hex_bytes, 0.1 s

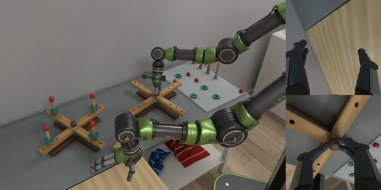R 85 936 1218, 3 99 17, 16 -17 97, 19, tips 0 -18 143, 12 17 145, -12 19 145. L -108 837 600, -53 85 -6, 84 53 9, 126, tips 0 75 145, 12 -74 147, -12 -74 147. Base. Camera 1033, 0 62 79, 100 -1 0

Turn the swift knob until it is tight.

8067FD80780B7C0964F7A800800800800800800800800800800800800800800800000800800800800800800800800800800800800
